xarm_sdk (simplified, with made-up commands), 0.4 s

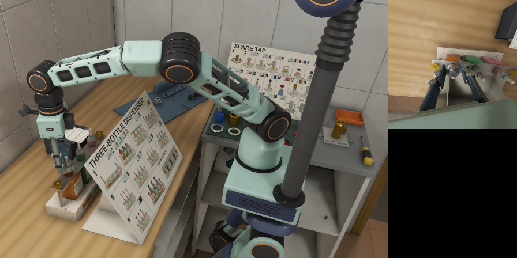R 572 252 1017, -1 0 -100, 42 -91 0, 39. Base. Camera -10 902 1722, 23 -79 -57, -95 -32 7
arm.set_servo_cartesian([571.8, 252.1, 1017.5, 179.9, 0.4, 25.0])
arm.set_gripper_position(241)
base.move(0.0, 0.0, 0.0)

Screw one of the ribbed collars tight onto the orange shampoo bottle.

arm.set_servo_cartesian([554.1, 252.3, 1017.5, 179.6, 0.0, 33.8])
arm.set_gripper_position(240)
base.move(0.1, -0.1, 0.0)
